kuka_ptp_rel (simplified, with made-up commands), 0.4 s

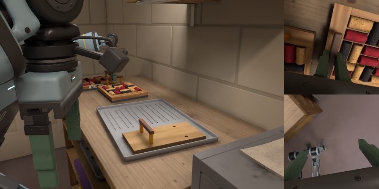R joints 144 73 -79 119 -70 112 -130, 403 -364 192, 0 0 -100, 0 -100 0, 110. L joints 130 97 -86 95 -90 98 -157, 382 627 68, 1 0 -100, 42 -91 0, 13. Torso joints 274. Base. Camera 509 -666 369, 2 95 -30, 100 -3 -2

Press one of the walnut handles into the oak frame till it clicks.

R: PTP_REL {A1 0.01, A2 -0.26, A3 -0.02, A4 -0.10, A5 0.00, A6 0.03, A7 0.15}
L: PTP_REL {A1 -1.22, A2 0.10, A3 -0.96, A4 -0.05, A5 0.01, A6 -2.14, A7 -0.15}
L: GRIP(0.3)
